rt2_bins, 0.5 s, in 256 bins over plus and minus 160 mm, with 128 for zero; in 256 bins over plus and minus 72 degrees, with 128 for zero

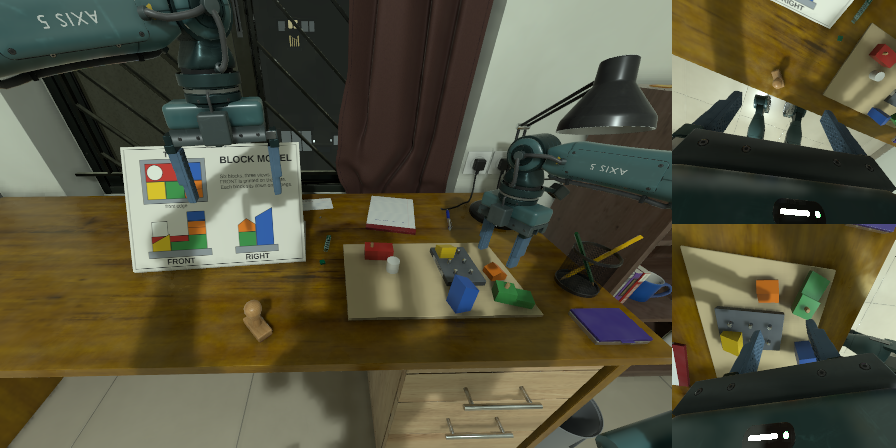R 458 -446 852, -8 2 -100, -98 -16 8, 59. L 493 49 1036, 0 0 -100, 0 -100 0, 110. Base. Camera 116 -19 1209, 81 -18 -56, -22 -98 0

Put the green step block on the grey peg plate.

0 97 113 111 125 123 78 117 128 128 128 128 128 128 0 128 128 128
